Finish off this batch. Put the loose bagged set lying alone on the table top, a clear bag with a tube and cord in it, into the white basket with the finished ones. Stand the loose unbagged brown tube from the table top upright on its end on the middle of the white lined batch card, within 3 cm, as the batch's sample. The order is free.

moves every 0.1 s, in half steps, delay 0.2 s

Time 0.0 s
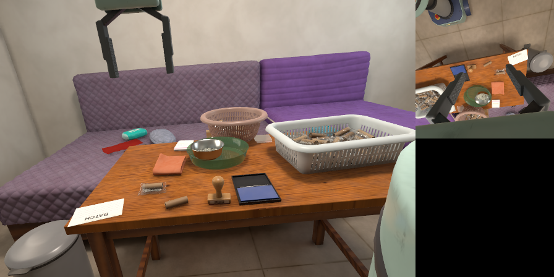C520 R470504345500600500400500495080e524384296

hold
R500510504502506499500
R497526512506514499495
R495548524510524498500
R494566531514532498500
R494576536516538497500
R493582538518542496495
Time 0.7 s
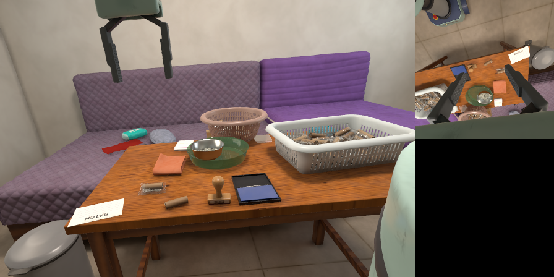C520 R470508346501600503400501501075e522385297

R494582540518542496500
R492582541520542496496
R494582540520542496500
R493582538520542496494
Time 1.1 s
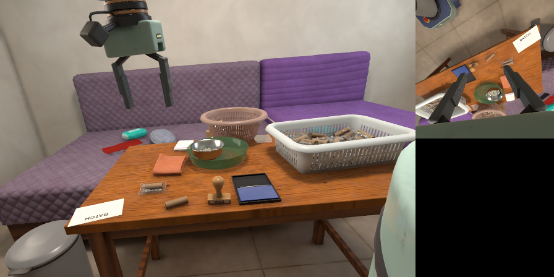C520 R469521353505599511403502524070e511392300

R497580537516542493500
R497578537516542491495
R498578536515542489500
R498578536517542488494
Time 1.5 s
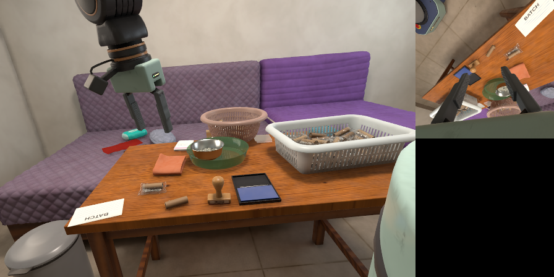C520 R468535359511597520412501547060e496402301

R498578534516542486500
R499578531514542487495
R498578529514542487500
R500580529515542489500
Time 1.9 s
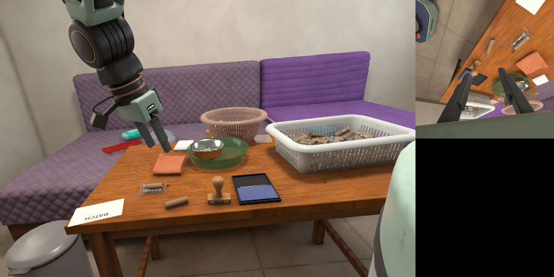C520 R468548365524594523426502567049e482417300

R499586527514542487500
R501596526512540488500
R501594522508534488500
R502578514507526490500
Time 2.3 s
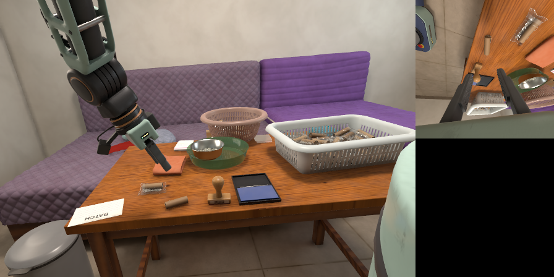C520 R467562370536590523445501583044e471435301

R501552508504518494500
R501526502
hold
hold
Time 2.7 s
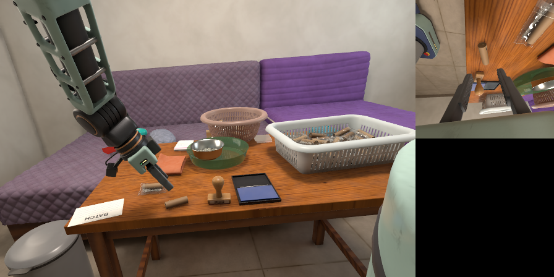C520 R468576374546587519461500592044e467453304

hold
hold
R497498497
R498498501
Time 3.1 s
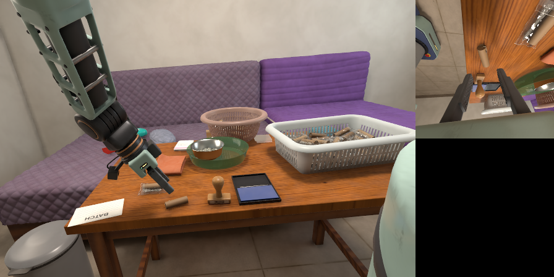C520 R468577374546587519462500592044e467455305

R501500502
R503504501500500500486
R508526503
R512550508500498500500
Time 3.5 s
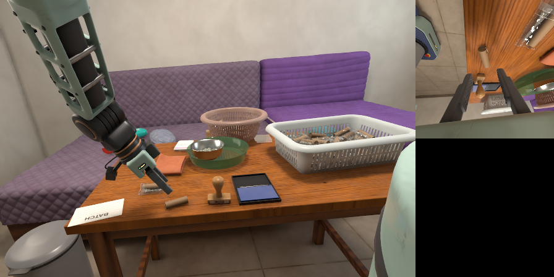C520 R467577373546587519461500592044e466455304

R512568508
R510570507
R503560501
R503546501
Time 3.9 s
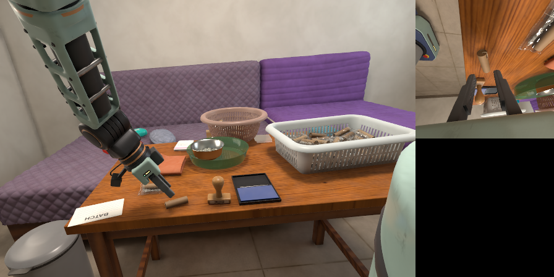C520 R469583375546587519461500592030e466460306

R500528500
hold
hold
R500500500500500500470
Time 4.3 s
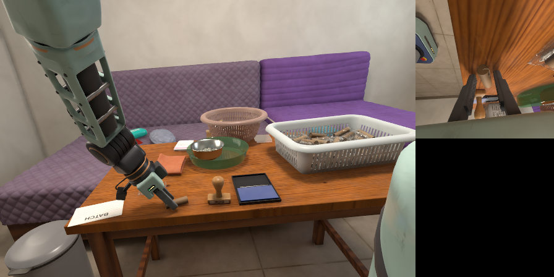C520 R469592375546587519461500592030e466468308

hold
hold
hold
hold
hold
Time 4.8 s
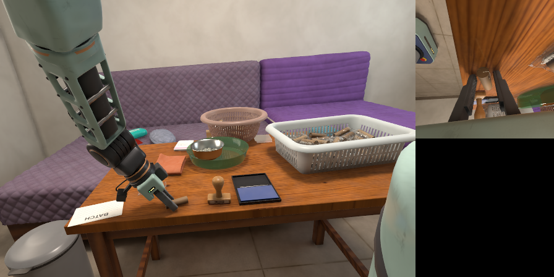C520 R469593375546587520461500592023e466468308

hold
hold
hold
hold
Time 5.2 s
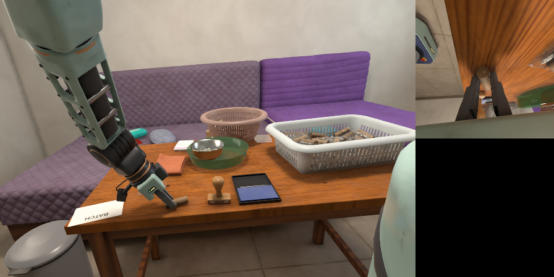C520 R469593375546587520461500592017e466468308

R501498497
hold
hold
R499498498
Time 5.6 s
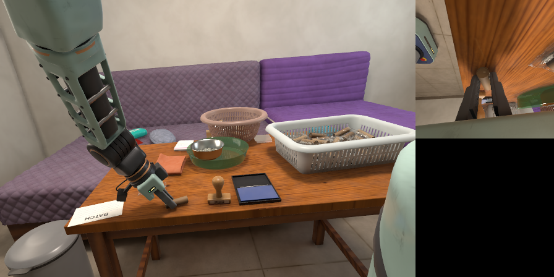C520 R469593375546587520461500592017e466468308

hold
hold
hold
R500472500496502506500
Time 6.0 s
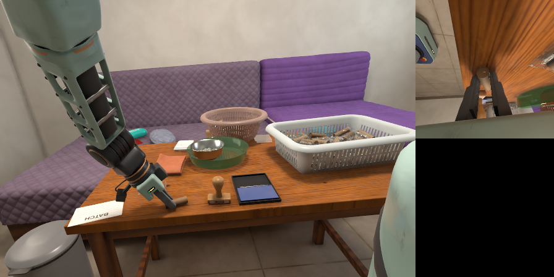C520 R469592374546587520461500592017e466468308

R495444498493502514500
R481416497490504526500
R467412495489506534500
R455428492485508540500
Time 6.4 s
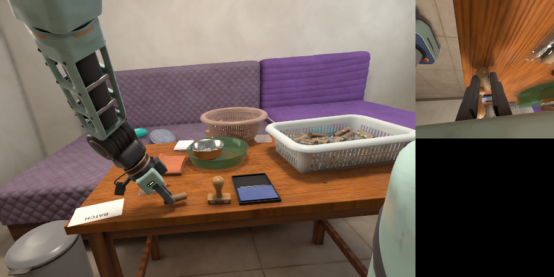C520 R468587375542589518461500592017e467463308

R451452493483508540500
R445472494484508542500
R438482495485508544500
R434486494485508544500
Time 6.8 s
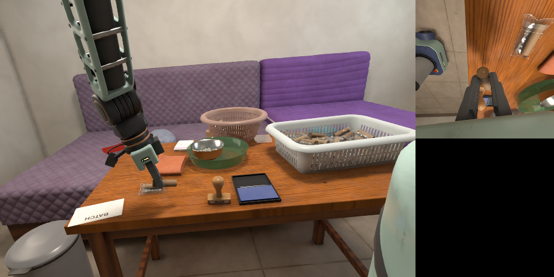C520 R461576373522597509465500594017e474445315

R432486495485508546500
R430490496485508544500
R430488494485508546500
R431490493485508546500
